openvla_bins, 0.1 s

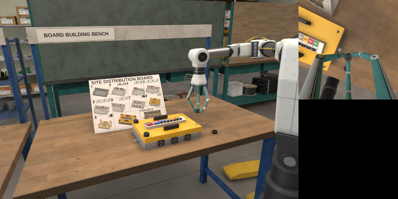R 266 59 1099, 4 95 30, 96 -12 25, 19, tips 0 -15 198, 14 8 199, -14 8 199. Base. Camera 497, -3 -95 -30

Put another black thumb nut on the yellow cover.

118 125 131 127 98 118 6 128 128 128 128 128 128 128 128 128 128 128 128
